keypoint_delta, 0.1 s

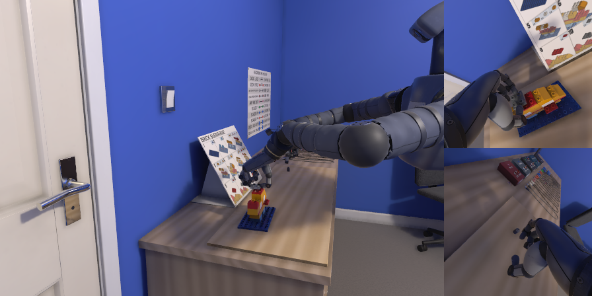R 326 369 1537, 0 100 0, 26 0 97, 23, tips 17 20 106, 17 74 107, 6 43 75, -10 40 66, -21 39 59. L 107 320 983, 2 100 8, 95 0 -30, 16, tips 15 -24 107, 17 -66 109, 6 -45 63, -10 -43 56, -22 -42 51. Base. Camera 440, 0 18 98, 100 1 0

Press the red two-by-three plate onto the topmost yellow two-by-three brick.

R520513552499499506502499496t499500500i500500500m500500500l500500499 L500500500486500504514500495t500493495i502512494m500500501r500501500l501501501 B500500500
